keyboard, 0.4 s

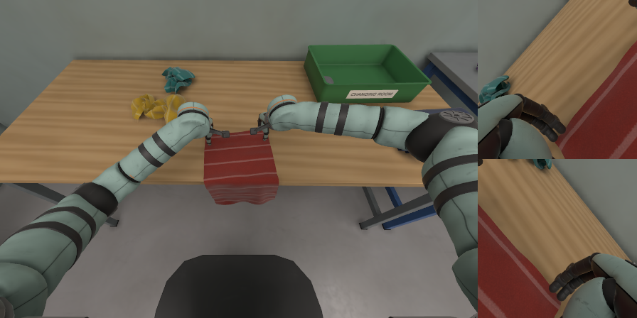R 88 496 437, 0 100 -1, -15 1 99, 34, tips 13 16 105, 18 63 105, 3 63 105. L -103 496 416, 0 100 -1, 5 -1 -100, 34, tips 13 -16 105, 18 -63 106, 3 -63 105. Base. Head 0 48. Camera 534, 0 84 55, 100 0 0

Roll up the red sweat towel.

R> f14 w1 x1 L> f13 x1
